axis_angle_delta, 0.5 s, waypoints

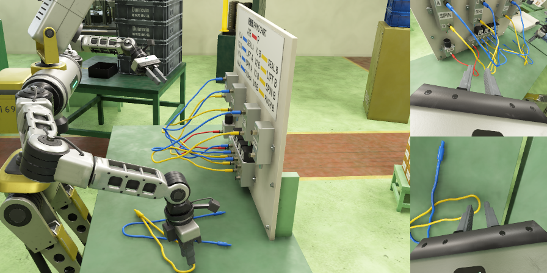R 446 -457 54, 16 7 -98, 36 -93 0, 26. L 379 339 281, 61 -60 -52, -71 -71 0, 25. Base. Camera 383 -1331 758, 10 91 -39, 99 -9 3

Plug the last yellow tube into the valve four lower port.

right position: 0.6 0.2 -4.0
left position: 0.0 0.0 0.0
